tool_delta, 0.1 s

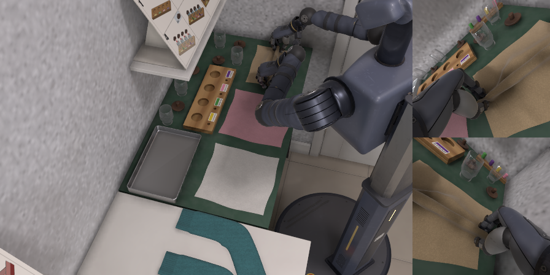R 264 1358 1548, -1 100 1, -95 -1 32, 6, tips 15 36 124, 20 57 125, 4 58 125, -12 52 122, -28 54 109. L 194 1358 1349, -1 100 1, 94 2 -35, 4, tips 15 -34 124, 21 -49 125, 4 -57 125, -13 -47 122, -28 -49 110. Base. Camera 1372, -4 79 61, 100 5 0

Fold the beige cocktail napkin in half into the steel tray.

R500500506500500500504t500496501i500501500m500501500r500501500l500501501 L500501506500500500502t500504501i500500500m500499501r500499501l500499500 B500500500
